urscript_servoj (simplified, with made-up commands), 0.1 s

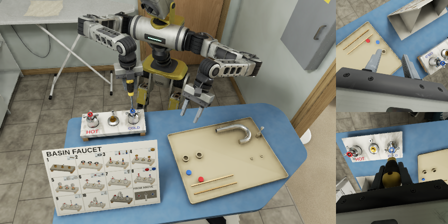R joints 114 5 -90 72 -68 99 -149, 444 27 300, 1 0 -100, -60 80 0, 32. L joints 106 67 -82 102 -90 84 22, 498 319 297, 46 -12 -88, -24 -97 0, 50. Torso joints 432. Base. Camera 1108 426 1040, -61 -20 -76, -36 93 5
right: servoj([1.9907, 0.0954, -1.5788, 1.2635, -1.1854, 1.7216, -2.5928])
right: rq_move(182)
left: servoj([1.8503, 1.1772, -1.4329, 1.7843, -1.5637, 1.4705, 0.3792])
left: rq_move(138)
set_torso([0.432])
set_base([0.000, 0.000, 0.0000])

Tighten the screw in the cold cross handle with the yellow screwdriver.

right: servoj([1.9761, 0.1037, -1.5847, 1.2874, -1.1940, 1.7060, -2.5788])
right: rq_move(205)
left: servoj([1.8498, 1.1783, -1.4329, 1.7852, -1.5634, 1.4694, 0.3793])
set_base([0.000, 0.000, -0.0004])
